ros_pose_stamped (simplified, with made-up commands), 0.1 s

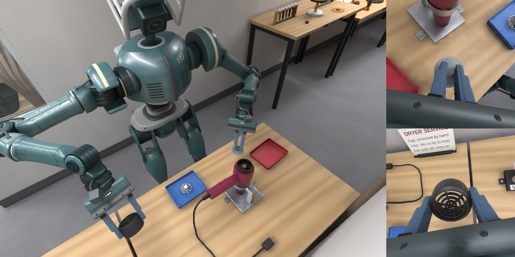R 472 -340 238, 64 10 -76, 14 -99 -2, 59. L 375 142 98, 37 -48 -80, -79 -62 1, 12. Base. Camera 765 -289 812, -60 35 -72, 56 82 -7
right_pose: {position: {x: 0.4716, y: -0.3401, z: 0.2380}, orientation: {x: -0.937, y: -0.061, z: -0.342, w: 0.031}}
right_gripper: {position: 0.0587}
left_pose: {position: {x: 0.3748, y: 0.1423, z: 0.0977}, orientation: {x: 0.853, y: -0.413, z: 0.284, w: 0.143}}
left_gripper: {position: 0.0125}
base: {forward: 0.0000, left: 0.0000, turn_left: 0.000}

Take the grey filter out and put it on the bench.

right_pose: {position: {x: 0.4718, y: -0.3401, z: 0.2380}, orientation: {x: -0.937, y: -0.061, z: -0.342, w: 0.031}}
right_gripper: {position: 0.0489}
left_pose: {position: {x: 0.3748, y: 0.1424, z: 0.0577}, orientation: {x: 0.848, y: -0.421, z: 0.289, w: 0.144}}
left_gripper: {position: 0.0000}
base: {forward: -0.0001, left: 0.0001, turn_left: 0.000}
